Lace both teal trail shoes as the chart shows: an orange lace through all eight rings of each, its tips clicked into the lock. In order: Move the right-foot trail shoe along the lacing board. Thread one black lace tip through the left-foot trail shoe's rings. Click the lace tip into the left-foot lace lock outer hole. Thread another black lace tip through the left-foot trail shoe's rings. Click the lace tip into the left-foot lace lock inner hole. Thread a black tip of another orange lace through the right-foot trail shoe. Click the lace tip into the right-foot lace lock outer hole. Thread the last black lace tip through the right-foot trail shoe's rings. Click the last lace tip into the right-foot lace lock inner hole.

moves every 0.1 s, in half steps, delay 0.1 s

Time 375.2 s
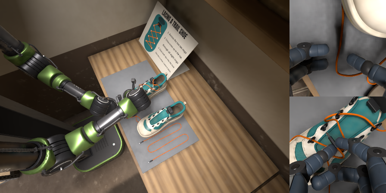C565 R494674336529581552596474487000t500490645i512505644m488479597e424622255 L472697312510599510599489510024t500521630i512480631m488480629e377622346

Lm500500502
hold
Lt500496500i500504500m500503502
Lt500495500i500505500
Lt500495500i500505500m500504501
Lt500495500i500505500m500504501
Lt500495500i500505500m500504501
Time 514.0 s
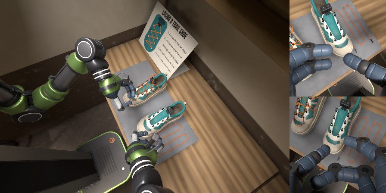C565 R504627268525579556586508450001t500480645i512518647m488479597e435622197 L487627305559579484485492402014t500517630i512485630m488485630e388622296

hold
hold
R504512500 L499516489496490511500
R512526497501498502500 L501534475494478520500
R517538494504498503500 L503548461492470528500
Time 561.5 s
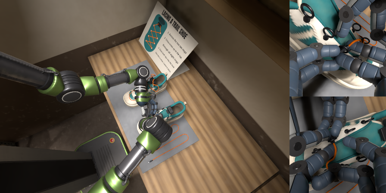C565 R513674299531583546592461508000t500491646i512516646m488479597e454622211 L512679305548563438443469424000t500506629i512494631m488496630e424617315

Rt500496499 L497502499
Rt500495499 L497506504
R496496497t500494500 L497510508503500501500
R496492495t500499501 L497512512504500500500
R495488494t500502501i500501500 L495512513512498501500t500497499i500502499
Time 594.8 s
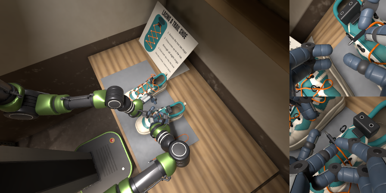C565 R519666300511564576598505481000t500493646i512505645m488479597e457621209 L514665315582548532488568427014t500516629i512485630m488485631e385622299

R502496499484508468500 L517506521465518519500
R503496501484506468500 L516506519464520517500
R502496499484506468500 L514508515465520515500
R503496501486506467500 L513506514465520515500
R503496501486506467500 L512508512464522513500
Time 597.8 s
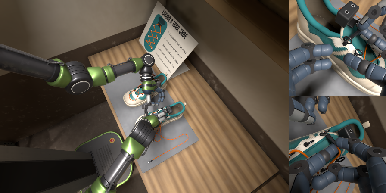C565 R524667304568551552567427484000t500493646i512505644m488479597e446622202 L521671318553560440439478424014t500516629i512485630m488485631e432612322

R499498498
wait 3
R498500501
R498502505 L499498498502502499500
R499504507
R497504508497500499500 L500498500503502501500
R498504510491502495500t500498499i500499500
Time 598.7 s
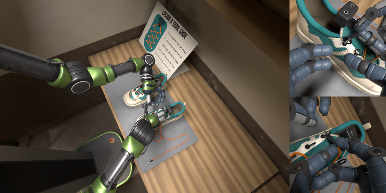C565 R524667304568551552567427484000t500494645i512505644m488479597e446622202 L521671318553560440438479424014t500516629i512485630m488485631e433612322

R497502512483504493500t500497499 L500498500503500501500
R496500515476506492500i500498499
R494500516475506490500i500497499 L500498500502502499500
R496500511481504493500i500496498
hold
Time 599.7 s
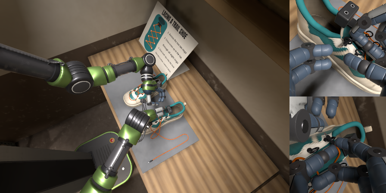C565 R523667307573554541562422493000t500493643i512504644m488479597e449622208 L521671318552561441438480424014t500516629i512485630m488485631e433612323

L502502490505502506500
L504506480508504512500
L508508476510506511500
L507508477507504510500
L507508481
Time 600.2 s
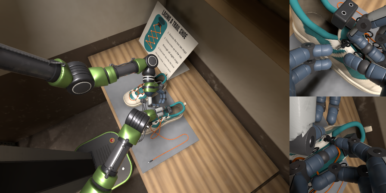C565 R523667307573554541562422493000t500493643i512504644m488479597e449622208 L522673315547567442437479425014t500516629i512485630m488485631e435611322

L506508484
L505506491500502500500
hold
hold
L497498499
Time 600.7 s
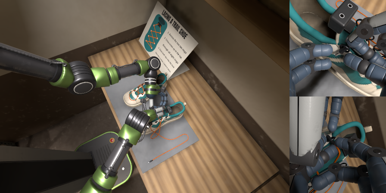C565 R523667307573554541562422493000t500493643i512504644m488479597e449622208 L523674314546568442436479426014t500516629i512485630m488485631e437611321

hold
hold
Lt500496500i500504500m500504500
Lt500495500i500505500m500505500
Lt500495500i500505500m500505500
Lt500495500i500505500m500505500
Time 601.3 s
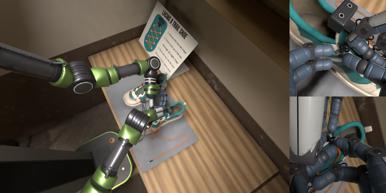C565 R523667307573554541562422493000t500493643i512504644m488479597e449622208 L523674314546568442436479426007t500513629i512488631m488488631e437611321

Lt500495500i500505500m500505500
Lt500495500i500505500m500505500
Lt500499500i500500499m500501500
Lt500498498i500500499m500501499
Lt500497497i500501499
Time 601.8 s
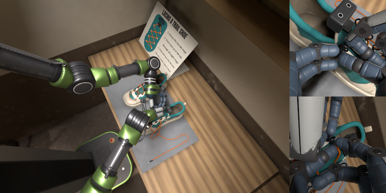C565 R523667307573554541562422493000t500493643i512504644m488479597e450622208 L523674314545567442436479426000t500509630i512493631m488493631e436611321

Lt500496497i500503499m500502498
Lt500496498m500502499
hold
Rt500496503i500503500 Lt500498499
Rt500495503 Lt500497499i500503499m500502499
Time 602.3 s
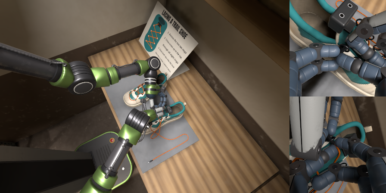C565 R523667307573554541562422493000t500493643i512504644m488479597e449622208 L523674314546568442436479426000t500506628i512494630m488495629e437611321

Rt500494503
Rt500491503i500503500 Lt500497499i500504498m500503499
Rt500491503i500504500 Lt500496498m500503499
Li500505497m500504498
Rt500491503i500505501 Lt500497499i500504498m500502499
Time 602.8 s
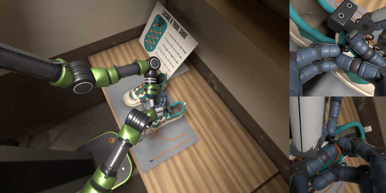C565 R523667307573554541562422493000t500492644i512509644m488479597e449622208 L523674314546568442436479426000t500504627i512494630m488496629e437611321

Ri500505501 Lt500499500i500502499m500501500
Rt500491503i500505501
Rt500491503
Li500503499
hold
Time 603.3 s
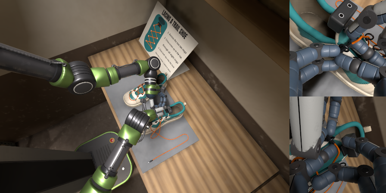C565 R523667307573554541562422493000t500491645i512515645m488479597e449622208 L523674314546568442436479426000t500504628i512494631m488496630e437611321

Rt500491503
hold
R499502498t500489504
R502500495t500488504 L499504503504500500500
R505500491t500488504 L499508507506500499500
R507500488t500487504 L499510512509500500500
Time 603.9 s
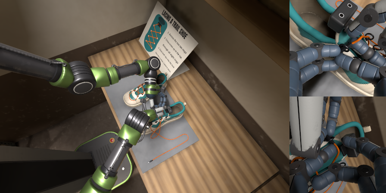C565 R523667307573554542562421493000t500490645i512516645m488479597e449622208 L523674314546568442436479426000t500504628i512495631m488496630e437611321

R510500484t500489503 L501510515509500500500
R511500481t500491503 L501510515513500498500
R512502479t500495502 L502508514515498499500
R512502479t500500501 L499506512521494497500
R512500479t500504499 L496500511525486497500
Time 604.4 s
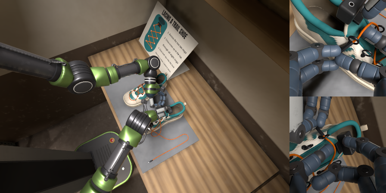C565 R524665305573554542562422493000t500485647i512516645m488479597e449622207 L523676317546572448437485424000t500504628i512495631m488496630e436611321

R513498481t500507498 L489496510530478497500
R512496483 L486492507530470497500
R513496485 L484490508528464498500m500502499
R509494487499500498500t500502499 L483490506526460499500
R508492485i500501501 L482490509524462499500
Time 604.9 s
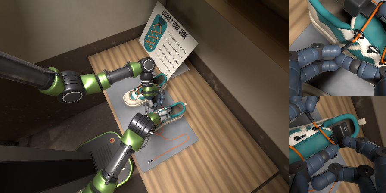C565 R527665301573554542562422493000t500492645i512516645m488479597e448622205 L521676320555580474452504412000t500504628i512495631m488496630e421619312

R508492485i500502501 L482488509525464497500
R508492485 L486486509531472490500t500498499
R506492486 L488486508536478487500i500502499
R504488485 L490484507541484483500t500497499m500503499
R501482484 L488484508542488482500t500497498i500503498
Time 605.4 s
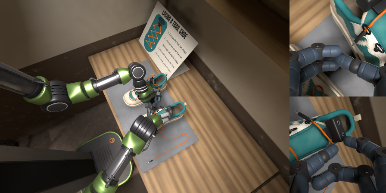C565 R529663299573554541562421494000t500493644i512517646m488479597e448622204 L518674323561579505474526407000t500504628i512496630m488496630e408622305

R499476485 L488482508544490481500
R497474488501500502500 L489480510544490481500
R496470497507500510500 L491476509542492482500t500500501i500501500m500501500
R498466505515500522500 L491474509543494484500i500501500
R501462515520500533500 L490470507544496485500i500500499
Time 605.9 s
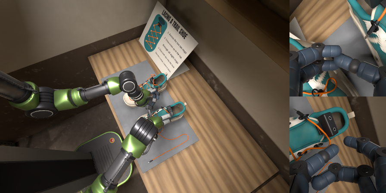C565 R528659296572555542563422493000t500493644i512517646m488479597e447622203 L517670326569566530485554417000t500504628i512496630m488496630e398622301

R501462521524498537500 L490468507546496485500i500500499
R500462527524498540500 L492466506546498485500
R496464529526496541500 L492466506546498485500i500501500
R494464529524494542500 L490466507546500485500
R494466529524492542500 L490466507545500483500
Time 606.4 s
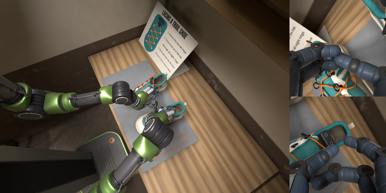C565 R528651302554565554582446482000t500493644i512517646m488479597e453622209 L515662329574542552495581442000t500504629i512495631m488496631e388622299

R497464530524490540500 L487466511541502483500
R497466530524490540500 L485466516533504482500
R497466530524488540500 L481466525526504481500
R495468531524488540500 L479468530520506482500
R490470534524488540500 L476468534518506482500
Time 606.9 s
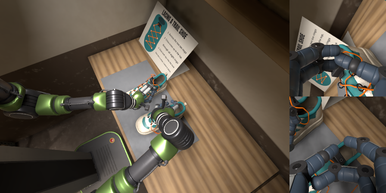C565 R527644309530567568595477481000t500493644i512517646m488479597e462620215 L513654332579518558505593465000t500504629i512496631m488496631e381621299

R482474537522486541500 L477466535516506483500
R476480543522486541500 L475466536515504484500
R467488547519486540500 L476464538511504486500
R463494551519486540500 L474466539510504489500
R461498552517486541500 L474464539510504489500
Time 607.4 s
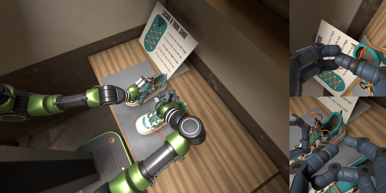C565 R522639318503560580599508490000t500493644i512517646m488479597e470617220 L508647340583503556514596474000t500504629i512496631m488496631e375620295

R461502552516486543500 L474464539512504488500
R460504550515486544500 L474464539512502488500
R458506551515488544500 L476464538510502489500
R457508549512488543500 L477466535510502489500
R457510549510490544500 L484476526
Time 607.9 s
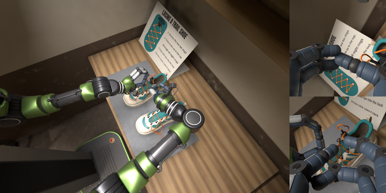C565 R513640330477548585592540502000t500493644i512517646m488479597e476613228 L503639349584492554522596481000t500504629i512496631m488496631e372619290

R460508546509490542500
R471506532506494531500
L497498499
R495500503
hold
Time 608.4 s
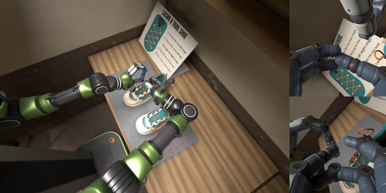C565 R506641337463537585580560509000t500493644i512517646m488479597e480610234 L502637351584488553524596483000t500504629i512496631m488496631e372619289

hold
hold
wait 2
L501500497
R498498496
hold
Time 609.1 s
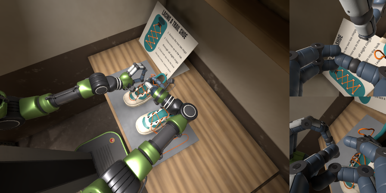C565 R506641337463537585580560509000t500493644i512517646m488479597e480610234 L502637351584488553524596483000t500504629i512496631m488496631e372619289

hold
R499498498
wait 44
R499502489499504494500 L500504491486502502500
R501508479498510486500 L502508486472504507500t500503500i500498500m500498500
R502512472494514478500 L504512480460506510500t500508501i500493500m500493500
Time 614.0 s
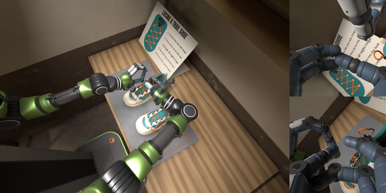C565 R507641337464537585580559508000t500493644i512517646m488479597e480610233 L502638351584489553524595482000t500504629i512496631m488496631e372619289

R503514470493514477500 L503512479459506511500t500511501i500490500m500490500
R503514470493514477500 L503512479457506512500i500491500m500491500
R503514470492516479500 L505514478458506514500t500505500
R503514470492516479500 L507516477458506514500
R503514470490516480500 L508518474459508515500
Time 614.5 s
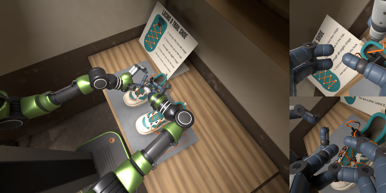C565 R508645331481547586590544495000t500493644i512517646m488479597e470617223 L503642346586514549514586450013t500516630i512485631m488485631e376620290

R503516470490516480500 L507522472459508515500
R503516470490518480500 L508524470459508517500
R502516468490518480500 L509526467459508517500
R502516468489518481500 L509528467459510517500
R504518467490518483500 L509528467460510519500
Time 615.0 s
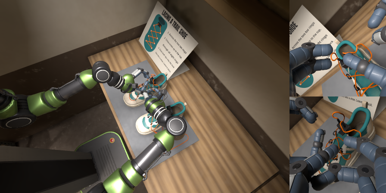C565 R510649324499554584594530481000t500493644i512517646m488479597e461620216 L505647340585538536502568426014t500516630i512485631m488485631e382621292

R504518467490518483500 L509530469460512519500
R504518467490518483500 L511528468463512520500
R503518465489518481500 L513528467463514520500
R503518465487518482500 L513528467464514522500
R503518465487518482500 L514528469465516524500
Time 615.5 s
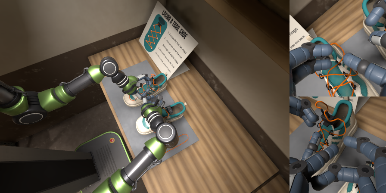C565 R511653317518560578593516467000t500493644i512517646m488479597e453622209 L508654333581557516487543411014t500516630i512485631m488485631e391622297

R503520465489518481500 L511530472465516524500
R505520464489518481500 L510530475466516525500
R505520464489516481500 L512532479466514525500
R505520464487516482500 L515530481466514527500
R505524464487516482500 L519528484466514527500
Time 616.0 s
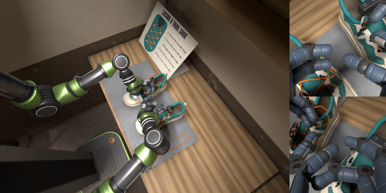C565 R513658310535563569589500455000t500493644i512517646m488479597e446622202 L510662327569571491471516406014t500516630i512485631m488485631e404622305

R505524464487516482500 L523526487466512527500
R504526467487516482500 L524526491466512527500
R503526470486514480500 L522526491467512529500
R500532478485512478500 L523524493469512528500
R499536485486508480500 L521520492471510527500
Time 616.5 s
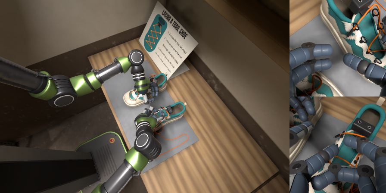C565 R514663303550564559583485446000t500493644i512517646m488479597e442622198 L514667324554578468463488408014t500516630i512485631m488485631e417619313

R498528492490504485500 L515512495478506519500
R498514496
hold
hold
hold
